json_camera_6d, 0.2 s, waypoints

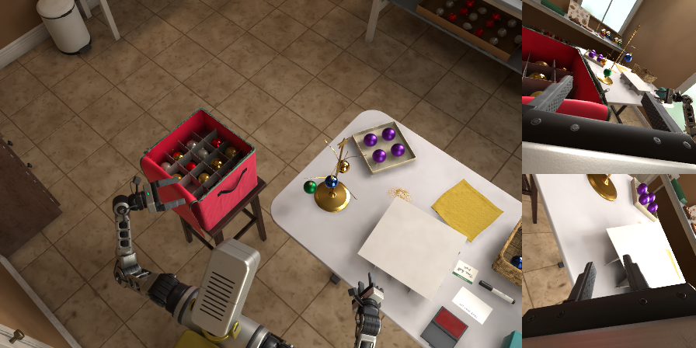R 375 381 1725, 13 -48 87, 55 -69 -47, 44. L -302 61 1768, 95 -25 19, 31 63 -72, 110. Base. Camera 2569, -3 -49 -87
{"right": {"position": [0.375, 0.381, 1.725], "rotation": [-0.822, -0.543, -0.173, 0.554, -0.689, -0.468], "gripper": 0.044}, "left": {"position": [-0.302, 0.061, 1.768], "rotation": [-0.060, -0.739, -0.671, 0.308, 0.625, -0.717], "gripper": 0.110}, "base": [0.000, 0.000, 0.000]}

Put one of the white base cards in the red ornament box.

{"right": {"position": [0.400, 0.394, 1.727], "rotation": [-0.846, -0.529, -0.058, 0.463, -0.677, -0.573], "gripper": 0.040}, "left": {"position": [-0.302, 0.061, 1.768], "rotation": [-0.061, -0.739, -0.671, 0.309, 0.625, -0.717], "gripper": 0.110}, "base": [0.000, 0.000, 0.000]}
